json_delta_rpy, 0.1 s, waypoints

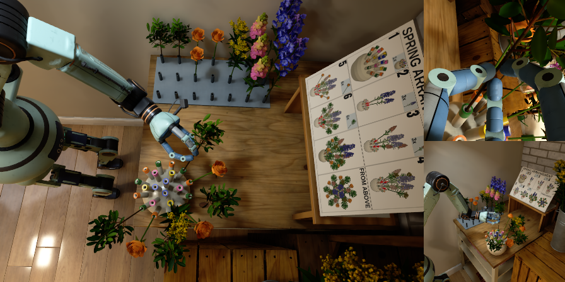R 564 -104 195, 75 -64 -16, -45 -67 59, 9, tips 0 -7 144, 12 8 147, -13 8 146. Base. Camera 589 -324 955, 4 32 -95, 100 1 4

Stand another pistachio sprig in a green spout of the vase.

{"arm": {"position": {"x": -3.5, "y": -3.5, "z": -6.8}, "grip": 0.00, "thumb": {"thumb_x": 0.0, "thumb_y": 7.3, "thumb_z": -3.5}, "index": {"index_x": -2.6, "index_y": -6.7, "index_z": -2.6}, "middle": {"middle_x": 1.8, "middle_y": -5.0, "middle_z": -1.9}}, "base": {"forward": 0.1, "left": 0.5, "turn_left": 0.0}}
